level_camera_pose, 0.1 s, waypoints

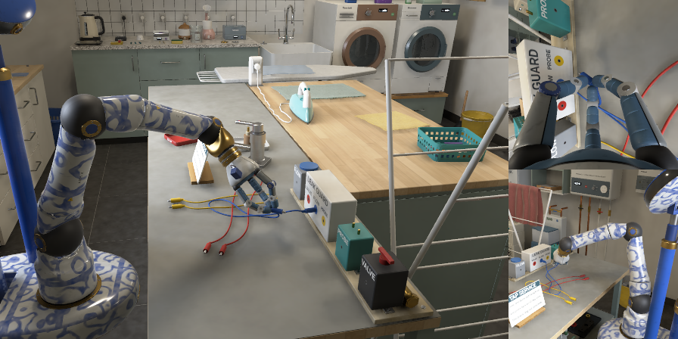R 46 555 1016, 63 70 -35, -60 72 35, 7, tips 0 -18 147, 11 1 146, -6 2 145. Base. Camera 634, 1 41 91, 100 -2 0
R512639504563570465440572535007t500500500i500500500m500500500 B500500500

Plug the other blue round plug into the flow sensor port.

R510637515568569476435572524005t500499500i486499494m517497491 B500499500
